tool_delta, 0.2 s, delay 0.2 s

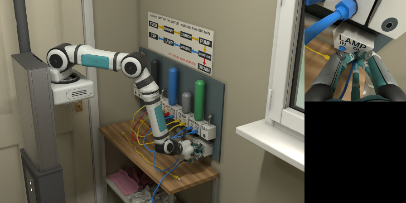R 224 1052 1885, 69 45 57, 31 52 -79, 8, tips 0 -10 144, 11 -3 144, 5 11 144, -7 13 146, -12 -6 146. Base. Camera 1956, 0 38 93, 100 1 0

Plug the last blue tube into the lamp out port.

R497501494500499500501t500499500i500500500m500500500r499500500l499500500 B501500501
